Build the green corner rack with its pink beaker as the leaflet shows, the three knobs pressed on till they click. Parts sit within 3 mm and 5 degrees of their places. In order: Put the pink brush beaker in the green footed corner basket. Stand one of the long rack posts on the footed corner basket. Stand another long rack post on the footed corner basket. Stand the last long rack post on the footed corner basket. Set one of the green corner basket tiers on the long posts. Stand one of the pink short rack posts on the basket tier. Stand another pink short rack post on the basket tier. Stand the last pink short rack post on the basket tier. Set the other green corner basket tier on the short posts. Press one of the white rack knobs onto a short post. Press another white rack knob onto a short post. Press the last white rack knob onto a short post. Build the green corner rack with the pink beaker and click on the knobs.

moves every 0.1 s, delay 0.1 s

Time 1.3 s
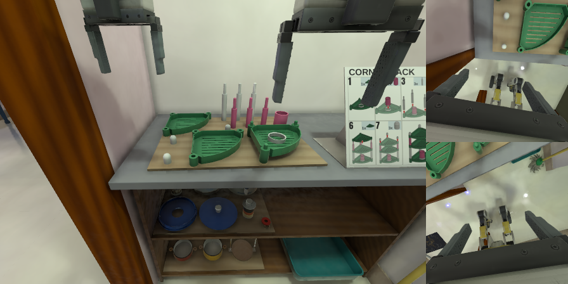C529 R542518313500600500599500487110e587476259 L462513349499600500599500487110e433482288 E508529

hold
R500499500 L500499500
R500495500e500495500 L500495500e500495500
R500490500e500489500 L500490500e500490500
R500486500e500485500 L500486500e499485500
R500482500e500482500 L500482500e500482500
R500478500e499480500 L500478500e501480500
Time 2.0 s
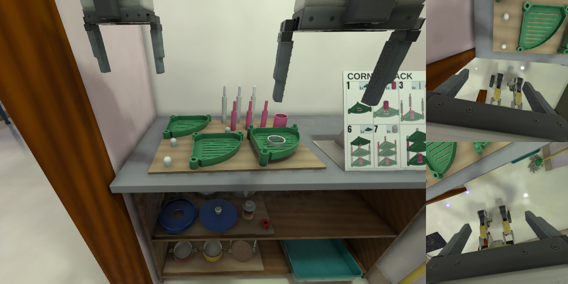C529 R542518313500600500599500487110e587476259 L462513349499600500599501487110e433482288 E508529

R499475500e499479500 L500475500e503479501
R499476500e499479500 L500476500e502479501
R500478500e500479500 L500478500e501479500
R501479500e500479500 L500479500e500479500
R500479500e500479500 L500479500e500479500
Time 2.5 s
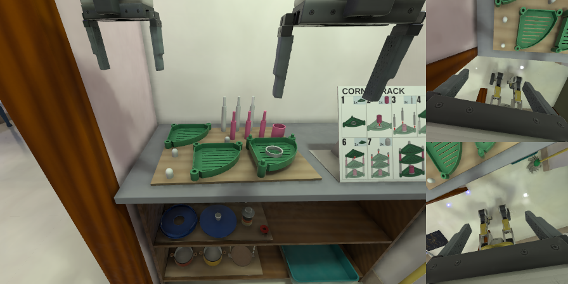C529 R541516313500600500599500487110e587476259 L462511349500600500599500487110e434482288 E508529

R500479500e500479500 L500479500e500479500
R500480500e501479500 L500481500e499479500
R500480500e501479500 L500480500e500479500
R500479500e500479500 L500478500e501479500
R500480500e500479500 L500479500e500479500
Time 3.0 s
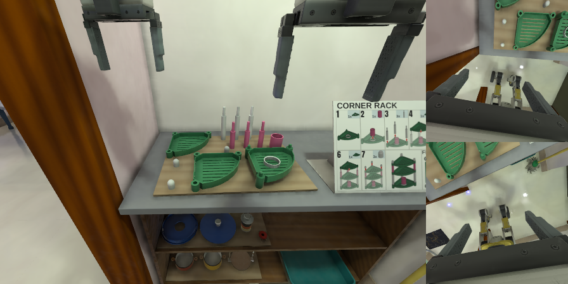C529 R542516313500600500599500487110e587476259 L462512349499600500599500487110e433482288 E508529

R500479500e500479500 L500480500e499479500
R500479500e500479500 L500479500e500479500
R500479500e500479500 L500479500e501479500
R500479500e500479500 L500479500e500480500
R500479500e500479500 L500480500e500480500
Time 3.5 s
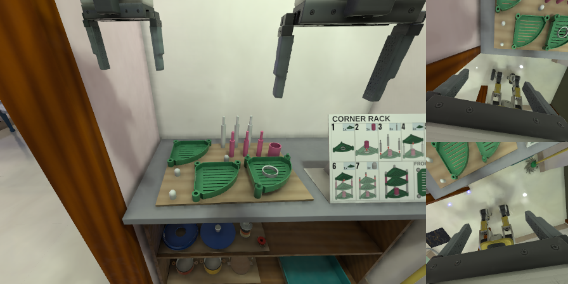C529 R542516313500600500599500487110e587476259 L462511349499600500599501487110e434482288 E508529

R500480500e500480500 L500481500e499480500
R500481500e500480500 L500480500e500480500
R500481500e501480500 L500480500e500480500
R500480500e501480500 L500480500e500480500
R500480500e500480500 L500480500e500480500
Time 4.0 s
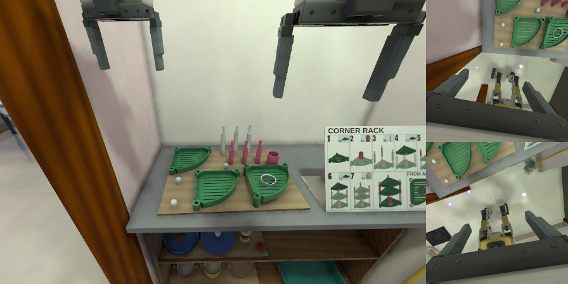C529 R542516313500600500599500487110e587476259 L462511349499600500599500487110e434482288 E508529

R500481500e500480500 L500481500e499480500
R500484500e501480500 L500484500e497480499
R500489500e502483500 L500489500e497483499
R500494500e501491500 L500494500e498490499
hold
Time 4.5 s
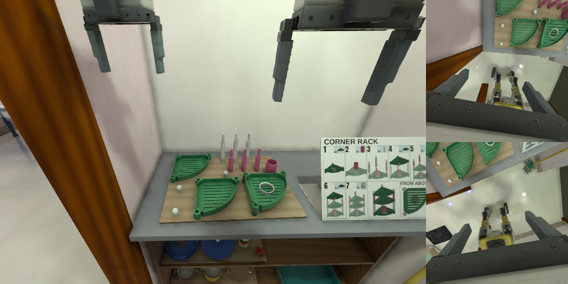C529 R542518313500600500599500487110e587476259 L462513349499600500599501487110e433482288 E508529

hold
hold
B500500495
R500499500 B500500485
B500500473
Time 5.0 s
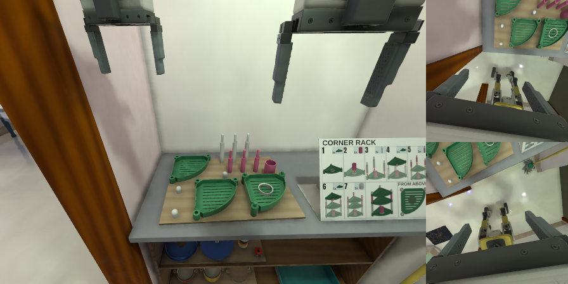C529 R542518313500600500599500487110e587476259 L462513349500600500599500487110e432482287 E508529

L502499500 B500500462
R501500499 B500500452
R501500499 L501500500 B500500442
L501500500 B500500435
B500500429
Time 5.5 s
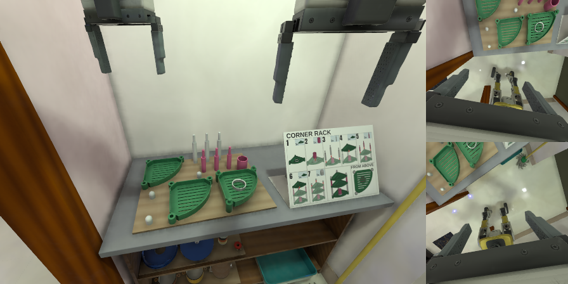C529 R542518313500600500599500487110e587476261 L462513349500600500599500487110e431482286 E508529

R501500500 L501500500 B500500426
B500500424
B500500424
B500500426
B500500431
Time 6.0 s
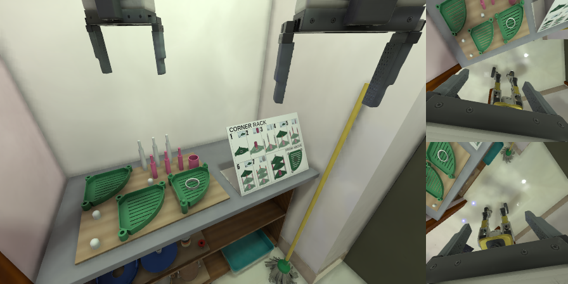C529 R542518313500600500599501487110e587476261 L462513349499600500599501487110e431482286 E508529

B500500438
B500500446
R499499500 B500500455
L499500500 B500500465
B500500476
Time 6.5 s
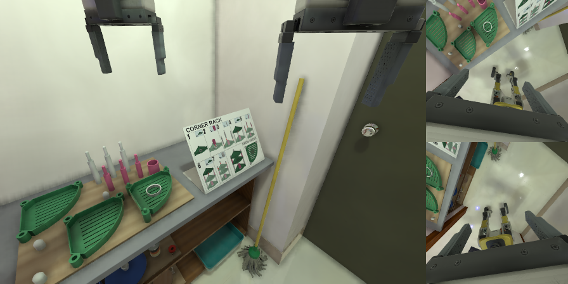C529 R542518313499600500599501487110e587476260 L462513349499600500599501487110e432482287 E508529

R499500500 L498500500 B500500488
B504500494
B514500489
R500501502 B526500478
B538499467
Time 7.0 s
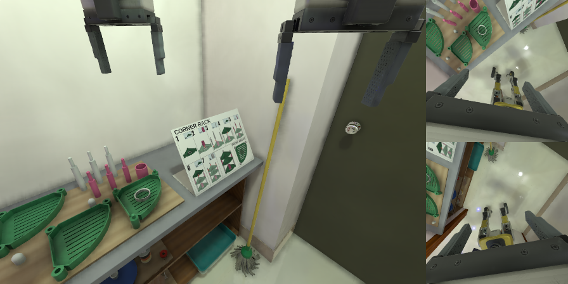C529 R542517313500600501599500487110e587476259 L462513349500600500599500487110e432482287 E508529

L502501503 B548498458
R501500501 B555497451
B560497446
B563497444
B563497444
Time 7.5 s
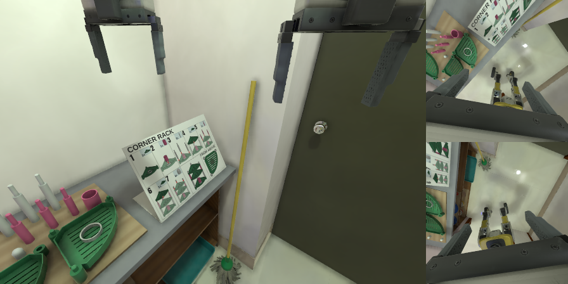C529 R542518313500600500599500487110e586476257 L462513349500600500599500487110e431482283 E508529

R501500500 B560497447
B555497451
B547498458
B538499466
B527499476
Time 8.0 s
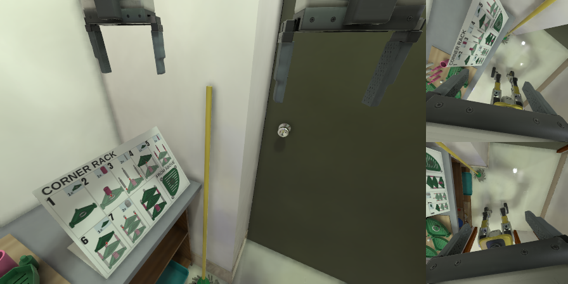C529 R542518313499600500599501487110e587476257 L462513349499600499599501487110e432482284 E508529

R498499498 B515499487
L499499497 B504500497
B501500507
B503500516
B506500525
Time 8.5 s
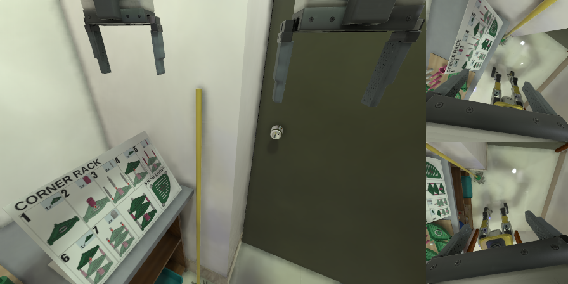C529 R542517313500600500599500487110e588476259 L462513349499600500599501487110e433482289 E508529

R500501503 L499501503 B509501533
B511501541
B513501548
B515500555
L500500500 B516500562
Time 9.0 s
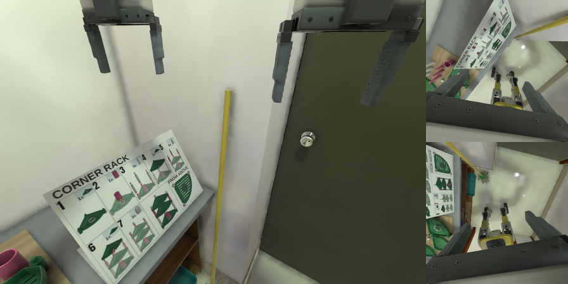C529 R541518313500600500599500487110e588476256 L461513349500600500599500488110e434482289 E508529

B517501567
R498500500 B518502571
B519502575
L499501500 B520501578
B521501580
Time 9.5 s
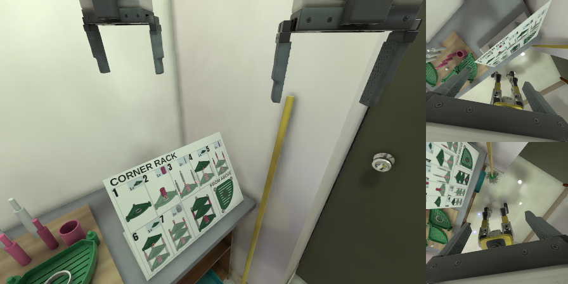C529 R541518313500600500599500487110e588476255 L461513349500600500599500487110e434482289 E508529

B521501581
B520502581
B520502580
B520502578
B519501575
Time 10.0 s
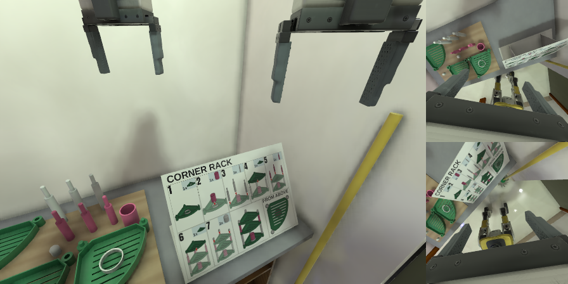C529 R541518313500600500599500487110e588476255 L461513349500600500599500487110e434482289 E508529

B518501571
B517501566
B515501560
B514501554
L501499499 B512500548
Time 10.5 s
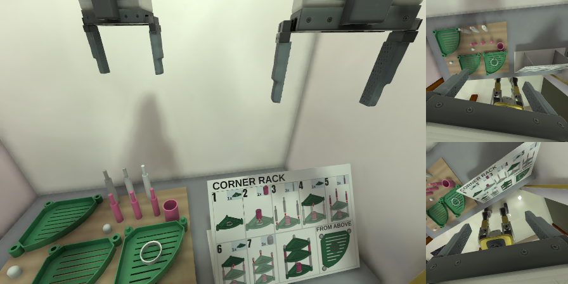C529 R541518313500600500599500487110e588476256 L461513349500600500599500487110e433482288 E508529

R501500500 B510500540
L501500500 B508500532
R501500499 L501500500 B506500524
B504500515
R501500499 L502500500 B502500506
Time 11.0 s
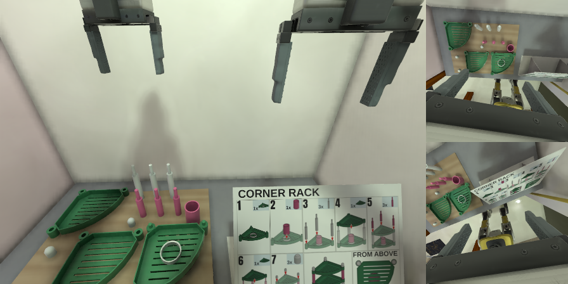C529 R541518313500600500599500487110e587476258 L461513349500600500599500487110e433482288 E508529

hold
hold
hold
L499500500
hold
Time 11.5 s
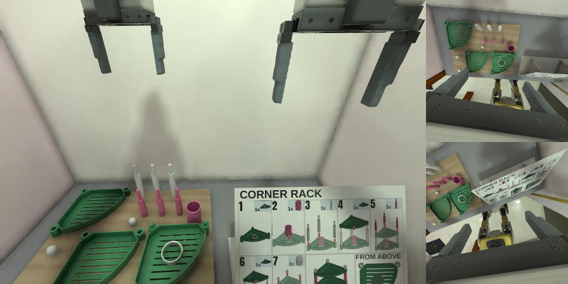C529 R542518313500600500599500487110e587476259 L462513349500600500599500487110e433482288 E508529

hold
E501500
E516505
E545514
E577524
E599531
E602532
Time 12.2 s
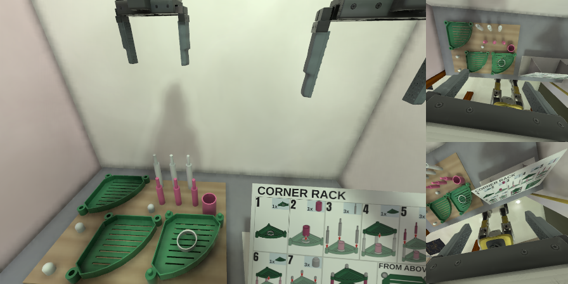C532 R554517307500600500596500472110e591475246 L481512354499600500596501472110e442481298 E517532

E584527
E552517
hold
hold
hold
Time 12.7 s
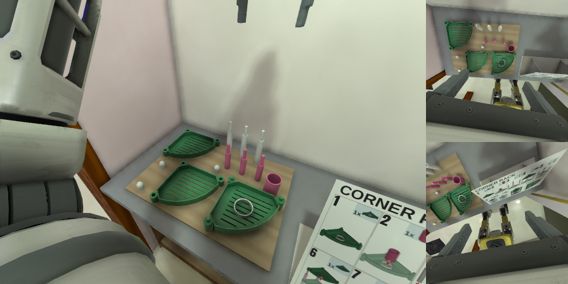C539 R580514282500600500577500436110e590473211 L531510355500600500578500437110e474479318 E540539

hold
hold
hold
L503513497500498500462e494505506
L506527493500497500500e489511513
L508538491500495500500e488513516
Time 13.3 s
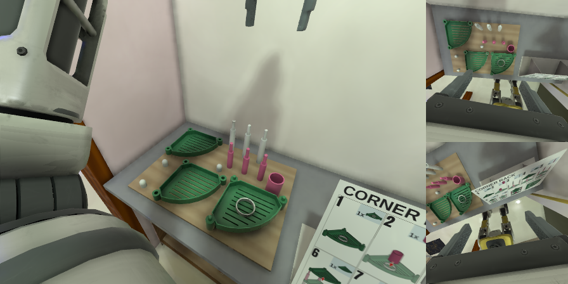C540 R580514281500600500576500436110e590473211 L533513354499600500578501438080e474479320 E540539

L510544489500494500500e491511513
L511548489500494500500
L512550490500493500500e498517513
L512549491499493499500
L512549492499494499500
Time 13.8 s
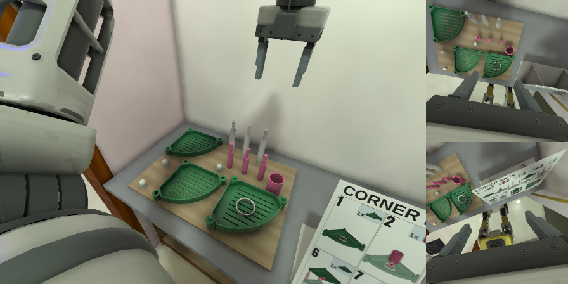C540 R580514281500600500576500436110e590473211 L539539348499600500585501447072e470487327 E540539

L512549493500494500500
L513549493500494500500
L513549494500494499500e512521511
L512550496500494499500
L512550497500493500500
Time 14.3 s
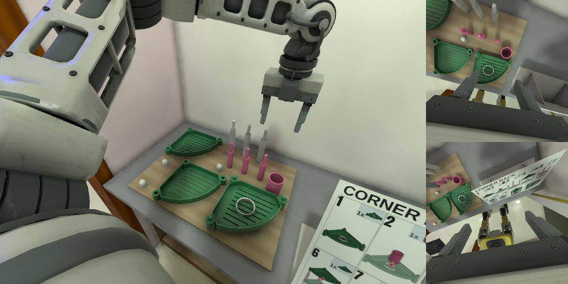C540 R580514281500600500576500436110e590473211 L546566344500600500590500457072e475496333 E540539

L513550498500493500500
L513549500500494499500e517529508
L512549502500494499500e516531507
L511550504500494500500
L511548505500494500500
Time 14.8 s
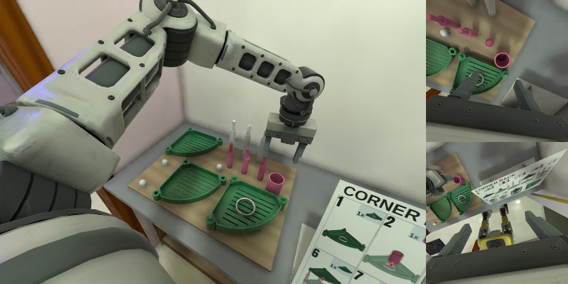C540 R580514281500600500576500436110e590473211 L553594344500600500595500469072e485511336 E540539

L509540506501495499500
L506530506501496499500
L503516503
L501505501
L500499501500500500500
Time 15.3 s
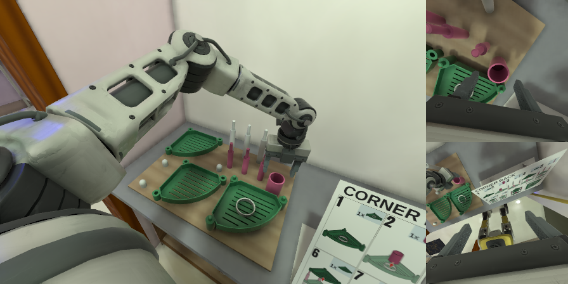C540 R580514281500600500576500436110e590473211 L556610346500600500597500476072e492523337 E540539

hold
hold
L506499499500505500500
L512498499500511500500
L518499503500517500500
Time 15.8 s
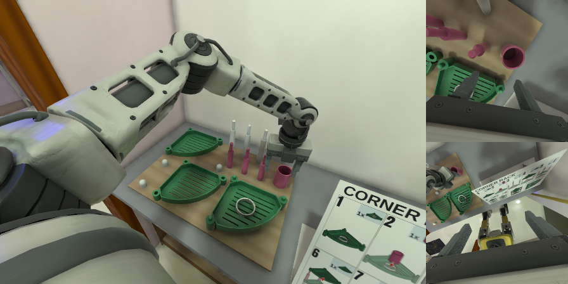C540 R580514281500600500576500436110e590473211 L558610346500600500596500470072e493523336 E540539

L520500508500521500500
L516504514500522500500
L511507518501521500500
L506507516501518500500
L502506512500513500500
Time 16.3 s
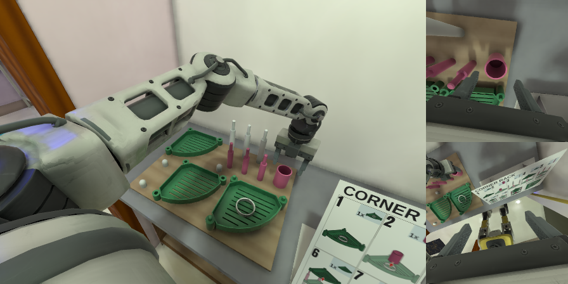C540 R580514281500600500576500436110e590473211 L566611353500600500578500437072e501531333 E540539

L500504507500507500500
hold
hold
hold
L500512501
L501523501
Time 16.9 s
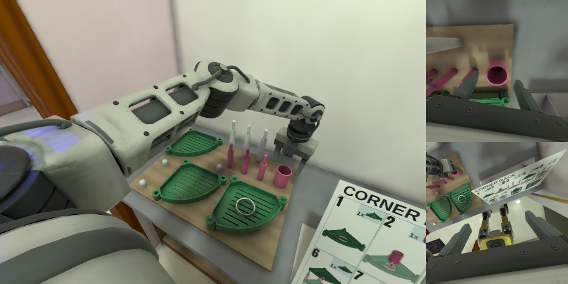C540 R580514281500600500576500436110e590473211 L566613355500600500572500430072e503534332 E540539

L501524500
L500516500
L500508500
L500503500
hold
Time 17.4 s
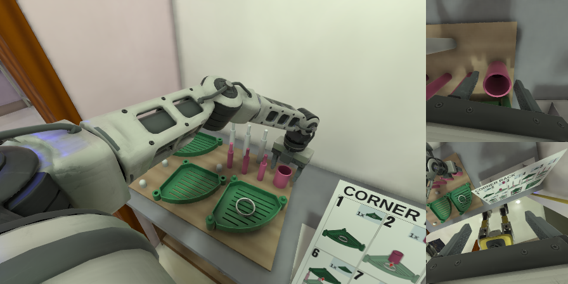C540 R580514281500600500576500436110e590473211 L567622356500600500572500430072e505540330 E540539

L500500500500500499460
L500500500500500499460
L500499500500499500460
L500499500500499500490
L500500500500500500490
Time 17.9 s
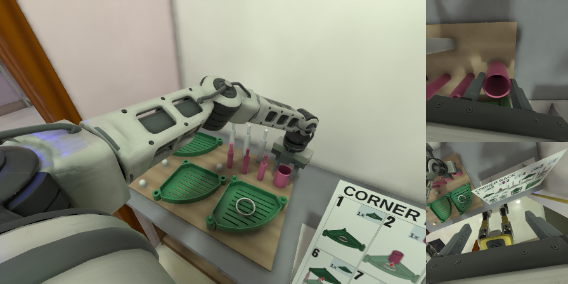C540 R580514281500600500576500436110e590473211 L567622355500600500572500431050e504540330 E540539

L500500500500500500490
hold
hold
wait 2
L500490499
L499478496
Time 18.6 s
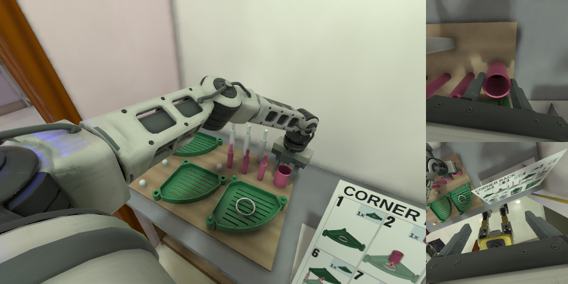C540 R580514281500600500576500436110e590473211 L567622355500600500572500431050e504540330 E540539

Re500500501 L497466490e489470508
L493460484e485462508
L485461478e477463510
L477468474e471467510
L469478473
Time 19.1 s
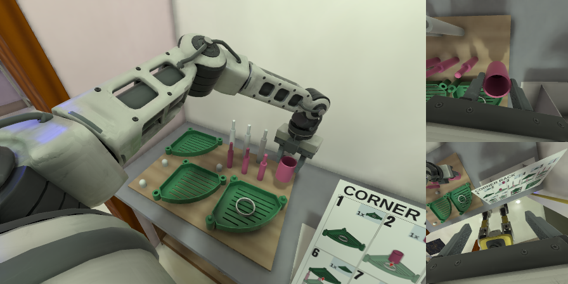C540 R580514281500600500576500436110e590473211 L562603347501600501572500431050e497524335 E540539

L462488473
L459499475
L458508477
L459517478e468505508
L463521480500501500500e470512508
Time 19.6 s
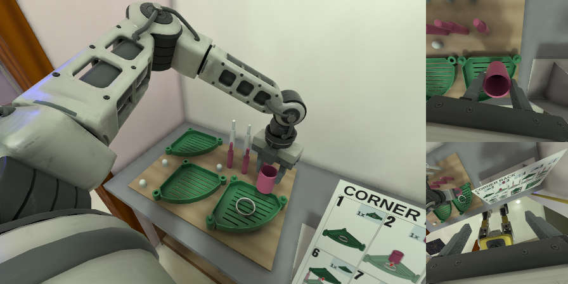C540 R580514281500600500576500436110e590473211 L541601334501600500572500431050e478514339 E540539

L471521484e478514506
L480517488e486514504
L489510494e490511503
L497503498e497504501
L500500500
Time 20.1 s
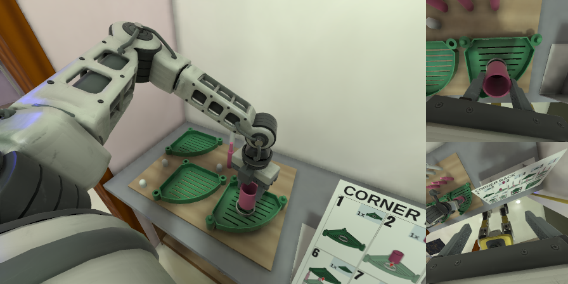C540 R580514281500600500576500436110e590473211 L529609327501600500572500430050e467520342 E540539

hold
L500500500
L499504500
L499508499499500500500
L500509500
L500508500
